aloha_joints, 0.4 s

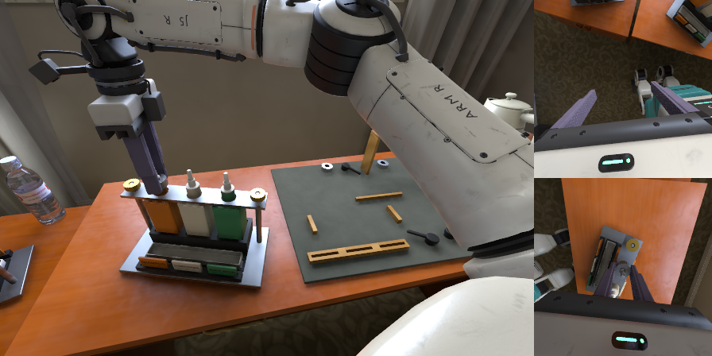R joints 114 12 -103 63 -66 94 -13, 541 -68 165, 0 1 -100, 88 -47 0, 33. L joints 6 138 33 100 -32 109 -147, 280 301 366, 0 0 -100, 0 -100 0, 128. Torso joints 209. Base. Head -34 37. Camera 141 -48 432, 66 -44 -61, -56 -83 0
[0.111, 2.401, 0.576, 1.738, -0.559, 1.905, -2.570, 1.00, 1.986, 0.203, -1.793, 1.092, -1.144, 1.638, -0.223, 0.26, 0.209, 0.000, 0.000, 0.000, -0.593, 0.652]

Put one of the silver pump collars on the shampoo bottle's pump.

[0.108, 2.403, 0.577, 1.735, -0.559, 1.904, -2.571, 1.00, 2.027, 0.193, -1.878, 1.097, -1.080, 1.590, 0.718, 0.00, 0.209, 0.000, 0.000, 0.000, -0.592, 0.652]
